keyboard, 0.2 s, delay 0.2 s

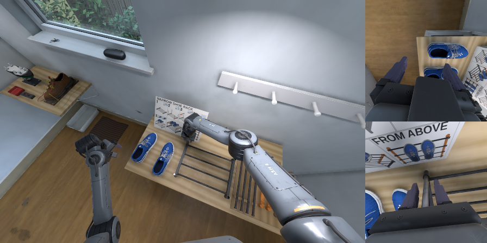R 42 885 295, 0 100 1, 94 0 -35, 40. L -407 720 151, 0 100 0, 52 0 85, 94. Base. Camera 1790, 0 89 45, 100 0 0

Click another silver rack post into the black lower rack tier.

R> a1 r18
